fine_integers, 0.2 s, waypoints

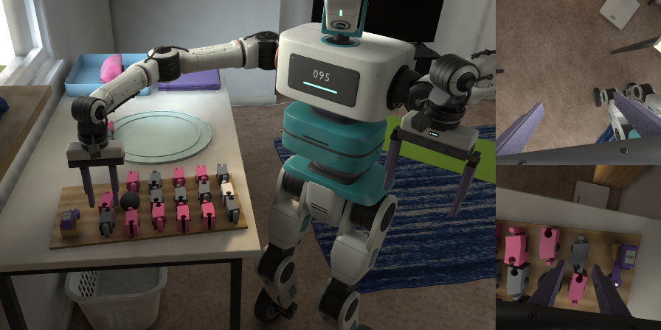R 607 -335 88, 0 1 -100, 75 -66 -1, 50. L 319 353 276, 0 0 -100, 0 -100 0, 128. Base. Camera 1151 555 821, -67 -52 -53, -63 78 3
60694,-33506,8777,-28580,-12845,1,4980,31886,35293,27606,-31408,-8,-10,12800,0,0,0

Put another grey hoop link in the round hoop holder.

62199,-31673,7577,-28611,-12875,-104,4980,31879,35284,27609,-31418,-9,-4,12800,-2,-1,-4
